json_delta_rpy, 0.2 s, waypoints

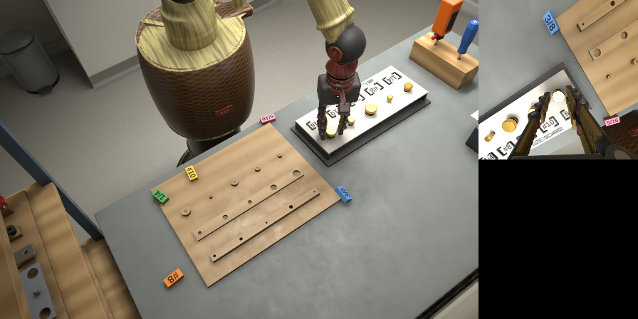R 510 193 77, -1 0 -100, -42 -91 0, 35. Base. Camera 1026 -256 891, -55 19 -81, 45 89 -9

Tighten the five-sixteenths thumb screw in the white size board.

{"arm": {"position": {"x": 0.5, "y": 0.3, "z": 0.2}, "rotation": {"roll": 0.3, "pitch": -0.3, "yaw": 28.0}, "grip": 0.00}, "base": {"forward": 0.0, "left": 0.1, "turn_left": 0.0}}
